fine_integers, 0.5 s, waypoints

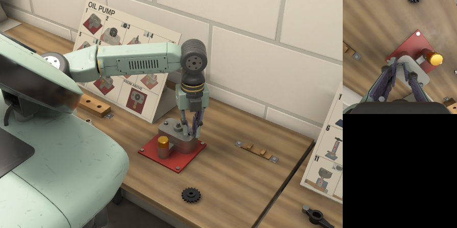R 665 -2 81, 0 0 -100, -73 68 0, 18. Base. Camera -171 -541 914, 64 46 -62, 59 -81 0
66460,-220,8147,12538,-28801,-7,1784,0,0,0

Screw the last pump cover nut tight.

66409,-169,8150,19050,-24981,16,0,17,0,0
